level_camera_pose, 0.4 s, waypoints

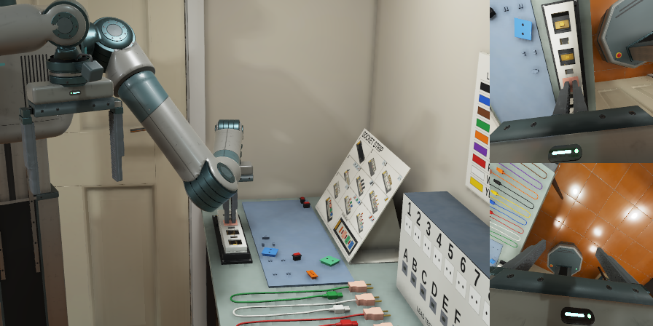R -279 370 1096, 0 100 0, -87 0 -49, 128. L -39 747 1865, 1 100 1, -99 1 -12, 8. Base. Camera 803, 0 30 96, 100 -1 0
R430592524500600500413500451128 L490687716501600501401501488008 B500500500

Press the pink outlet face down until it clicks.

R431592524500600500413500451128 L490687716500600500401500488009
